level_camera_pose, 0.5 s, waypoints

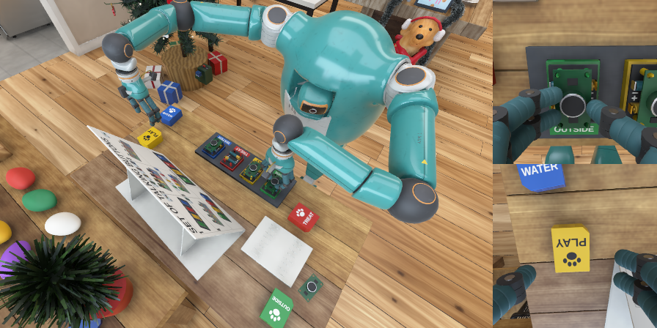R -326 579 608, 1 100 -1, 80 -1 -60, 71, tips 0 -45 145, 12 44 146, -12 44 146. L 114 648 399, 0 100 1, -76 -1 65, 22, tips 0 19 145, 12 -19 146, -12 -20 146. Base. Camera 711, 3 82 58, 100 -4 0
R418645402501600499580499440071t500500500i500500500m500500500 L529662350500600501424499565022t500500500i500500500m500500500 B500500500

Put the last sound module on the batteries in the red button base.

R418645402501600499580499440072 L541658305499600500430499571030t500504501i500497500m500497500
